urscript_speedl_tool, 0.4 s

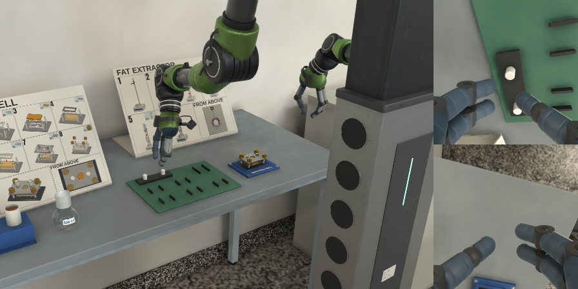R 326 543 1531, 0 100 0, 81 0 -59, 20, tips 0 -19 146, 12 18 147, -12 18 147. L -150 612 1286, -22 98 3, 31 10 -95, 20, tips 0 19 145, 12 -18 147, -12 -18 147. Base. Camera 681, 1 40 92, 100 -2 0

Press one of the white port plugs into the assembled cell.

speedl(in_tool([0.000, 0.000, -0.001, 0.00, 0.00, 0.00]), a=5) # right
rq_move(215) # right
set_thumb([0.000, 0.000, 0.000]) # right
set_index([0.000, 0.000, 0.000]) # right
set_middle([0.000, 0.000, 0.000]) # right
speedl(in_tool([0.011, 0.006, 0.055, 0.02, 0.00, 0.00]), a=5) # left
rq_move(224) # left
set_thumb([0.000, -0.009, -0.004]) # left
set_index([0.000, 0.006, -0.002]) # left
set_middle([0.000, 0.008, -0.002]) # left
set_base([0.000, 0.000, 0.000])
